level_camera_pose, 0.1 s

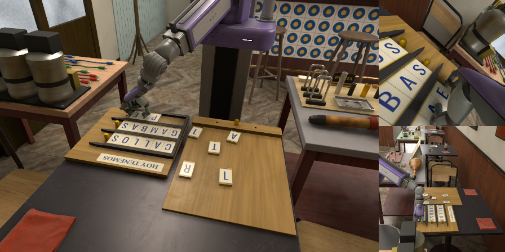R -187 522 816, 16 99 -3, -97 16 21, 20, tips 17 20 106, 16 77 105, 7 33 76, -8 29 69, -17 31 61. Base. Camera 545, 2 57 82, 100 -3 0
R453630454516599497403516521020t500500500i500500500m500500500r500500500l500500500 B500500500

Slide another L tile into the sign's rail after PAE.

R453627452516599497403516521020i499500500r500500499l501500500
